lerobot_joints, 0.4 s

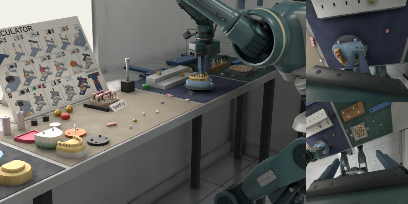R joints 143 39 -103 109 -45 97 -111, 325 -136 291, 0 0 -100, 0 -100 0, 110. L joints 130 31 -129 126 -67 60 65, 338 121 60, -2 0 -100, -21 -98 0, 13. Torso joints 272. Base. Camera -822 1534 553, 67 -67 -31, -70 -71 0
{"right_j1.pos": 143.0, "right_j2.pos": 38.5, "right_j3.pos": -102.6, "right_j4.pos": 109.3, "right_j5.pos": -44.5, "right_j6.pos": 97.3, "right_j7.pos": -110.8, "right_grip.pos": 100, "left_j1.pos": 130.5, "left_j2.pos": 30.6, "left_j3.pos": -129.0, "left_j4.pos": 126.3, "left_j5.pos": -67.2, "left_j6.pos": 59.5, "left_j7.pos": 65.0, "left_grip.pos": 12, "t1.pos": 272.5, "forward.pos": 0.0, "left.pos": 0.0, "turn_left.pos": 0.0}

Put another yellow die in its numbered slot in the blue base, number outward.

{"right_j1.pos": 143.0, "right_j2.pos": 38.5, "right_j3.pos": -102.6, "right_j4.pos": 109.3, "right_j5.pos": -44.5, "right_j6.pos": 97.4, "right_j7.pos": -110.8, "right_grip.pos": 100, "left_j1.pos": 130.4, "left_j2.pos": 30.5, "left_j3.pos": -129.1, "left_j4.pos": 126.4, "left_j5.pos": -67.5, "left_j6.pos": 59.3, "left_j7.pos": 65.3, "left_grip.pos": 26, "t1.pos": 272.2, "forward.pos": 0.0, "left.pos": 0.0, "turn_left.pos": 0.0}
